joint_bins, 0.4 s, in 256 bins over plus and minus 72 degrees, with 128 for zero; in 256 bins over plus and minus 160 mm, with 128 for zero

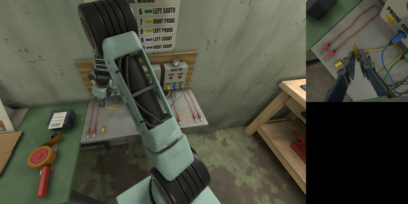R joints -6 39 -4 100 28 30 -63, 600 93 142, 22 22 -95, 69 -73 -1, 12. Torso joints 414. Camera -11 95 749, 58 -34 -74, -50 -87 0

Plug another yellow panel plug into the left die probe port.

90 132 93 129 136 123 196 0 128
